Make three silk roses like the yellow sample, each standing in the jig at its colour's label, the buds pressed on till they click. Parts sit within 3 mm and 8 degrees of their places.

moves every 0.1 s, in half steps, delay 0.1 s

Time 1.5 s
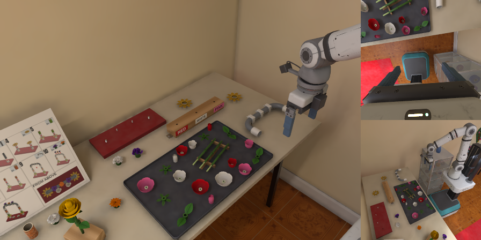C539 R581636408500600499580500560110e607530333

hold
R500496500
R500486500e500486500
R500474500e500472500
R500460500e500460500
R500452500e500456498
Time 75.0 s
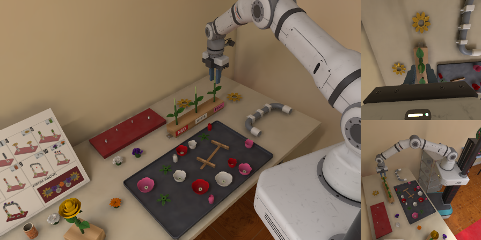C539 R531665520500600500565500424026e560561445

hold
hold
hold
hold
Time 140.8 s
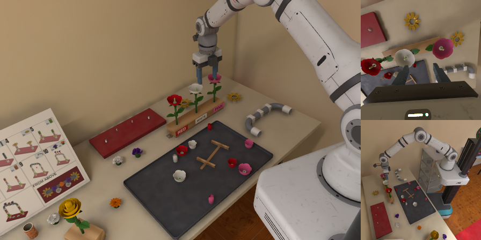C539 R520652501500600500587500549064e555540433

R448504400498526502500
R449510402500526502500
R449524404500528500500
R451540408498528500500
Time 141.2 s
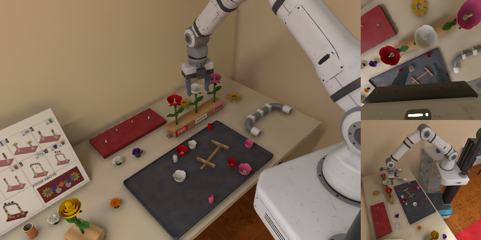C539 R509653480500600500595500531064e549532423

R456558416498526500500
R462572425500526502500
R463580431500528502500
R465584435500528502500
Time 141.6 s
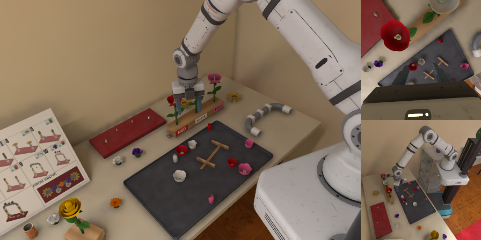C539 R500664463500600500599500512064e540534418

R469588439498526500500
R472588444498524500500
R481578462500520500500
R490564479500514502500
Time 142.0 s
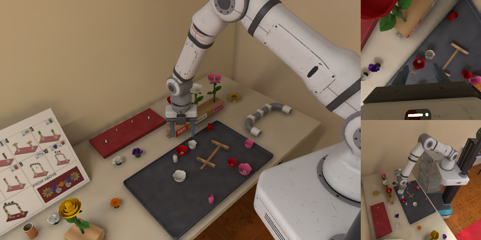C539 R493682450501600500600499493064e530545417

R497536492500506502500
hold
hold
hold
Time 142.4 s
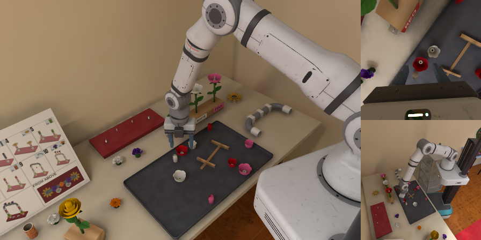C539 R492691447500600500599500487064e526551417

hold
hold
R500514502500500500491
R498526502
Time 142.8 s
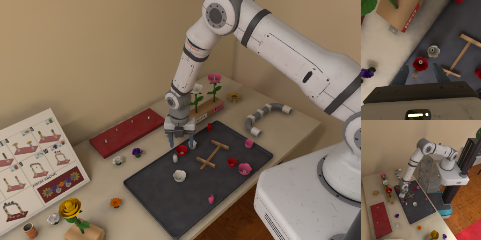C539 R492691447500600500599500487064e526551417

R498530500
R498520500
R500510500
hold
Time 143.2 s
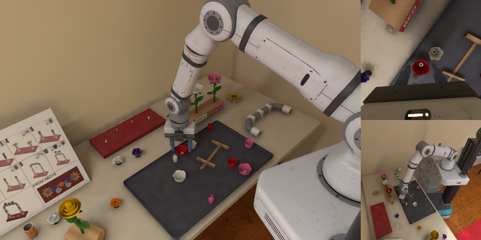C539 R492696448500600500599500487055e525555418

hold
hold
R500500500500500500486
hold
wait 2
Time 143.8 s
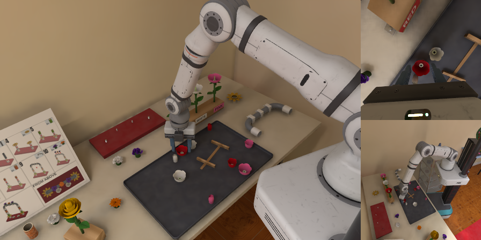C539 R492696448500600500599500487047e525556419

hold
hold
hold
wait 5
R500470500500496500500
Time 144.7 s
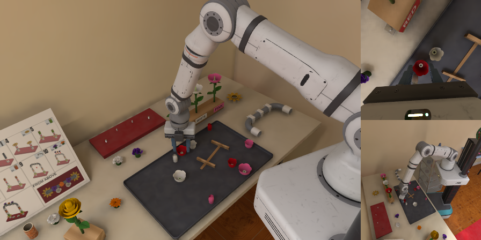C539 R492696448500600500599500487042e525555419

R500438500500492500500
R500414500500482500500
R502410500500472500500
R497408514500464500500
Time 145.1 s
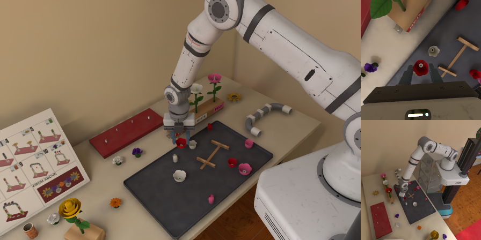C539 R492681448500600500600500499041e529544415

R496410526500464498500
R493418542500464498500
R490426553500464500500
R487432563500464500500
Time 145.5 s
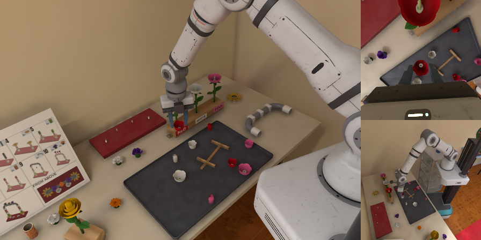C539 R491666454500600500598500522041e533536413

R487434567500466500500
R484440571500466498500
R486446575500464498500
R484460579500464500500
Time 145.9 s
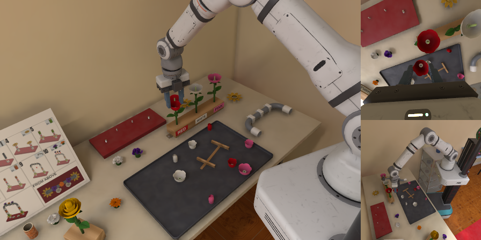C539 R487653468500600500589500546041e537535416

R484478583502466500500
R486498573502474500500
R490512557500484500500
R494512532
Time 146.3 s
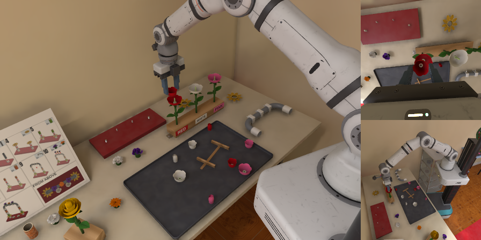C539 R484650485500600499576500564041e537545424

hold
R500500498502500500500
hold
hold
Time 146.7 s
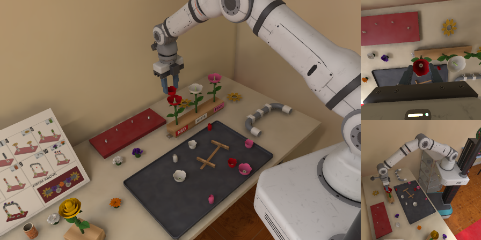C539 R484651486500600500576500565041e536547424

hold
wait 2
R502500496
R505500492
R507500490
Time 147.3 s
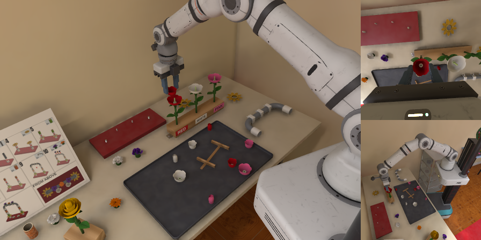C539 R484651486500600500576500565041e537546424

R509500491
R509502491
R509502493
R507504492
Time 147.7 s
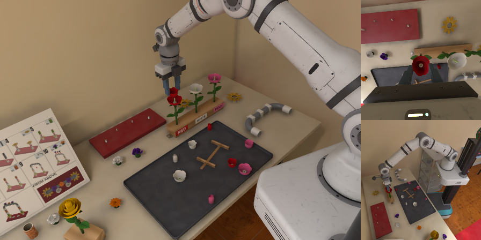C539 R486651484500600500576500565041e537544423

R504508494
R502512496
R500512498
R500510500
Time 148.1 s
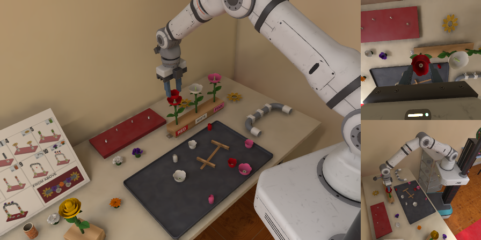C539 R487653483500600500576500565041e537544423

R500510500
R500512500
R500512500
R500512500
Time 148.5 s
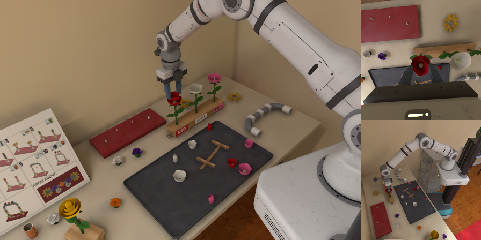C539 R486656483500600500576500565041e537545424

R500512498
R500512498
R500510500
hold
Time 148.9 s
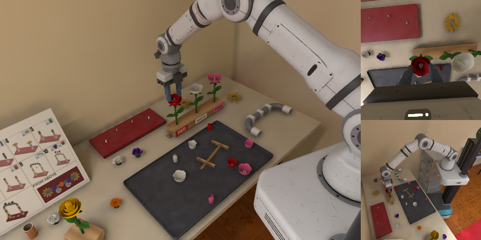C539 R486658483500600500576500565041e536546424

R502500500
hold
R500500500
hold
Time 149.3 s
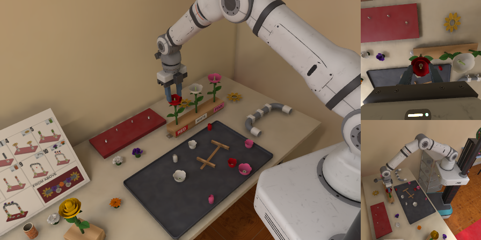C539 R487658483500600500576500565041e536547425

hold
hold
hold
R500500498500500500513
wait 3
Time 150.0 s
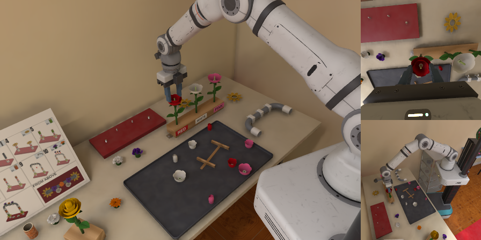C539 R486658483500600500576500565048e536547424

hold
hold
hold
hold
hold
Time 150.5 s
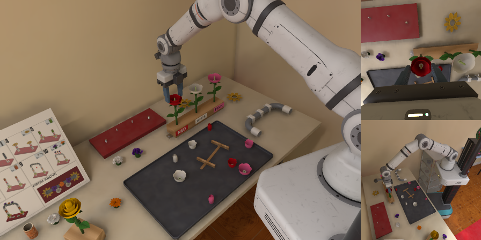C539 R486658483500600500576500565054e536547424

hold
R501472486
R503452466
R503460432
R504490402
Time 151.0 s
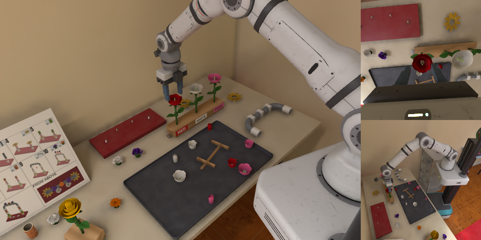C539 R487653480500600500576500565054e537542422

R505518390
R505534390
R506550394
R504558398
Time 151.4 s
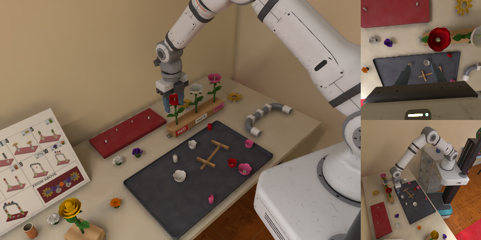C539 R488655459500600501576500565054e536532412

R504564402
R503564404
R505566404
R503566404
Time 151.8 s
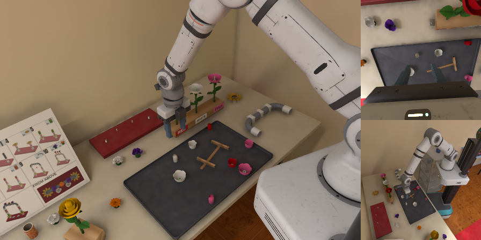C539 R489668439500600501576499565054e530532406

R503570408
R502572416
R503570440
R503560466498500502500
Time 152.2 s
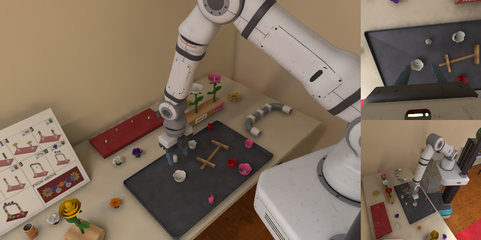C539 R490682420501600501576499565054e521538400

R503536488
R500514498
hold
hold
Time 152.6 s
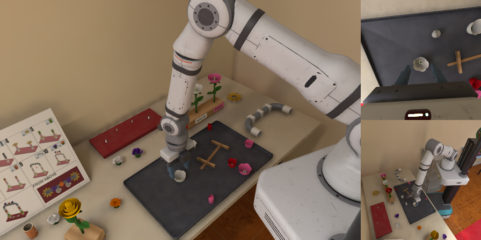C539 R490691416500600500576500565054e517544400

R500512500
R502524498
R502528498
R500522500
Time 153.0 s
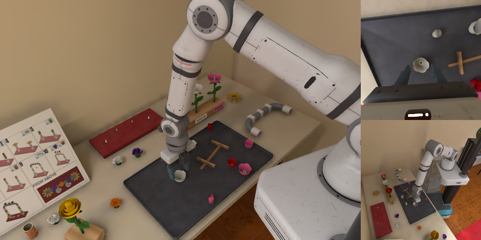C539 R490693415500600500576500565054e516546401

hold
R500504500
hold
hold
R500500500500500500487
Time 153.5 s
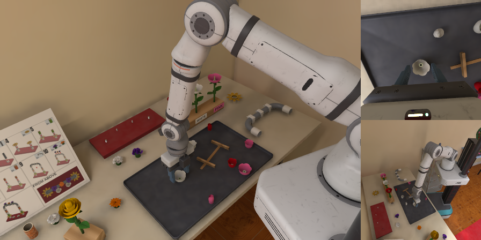C539 R490696415500600500576500565054e515549401

hold
hold
hold
hold
hold
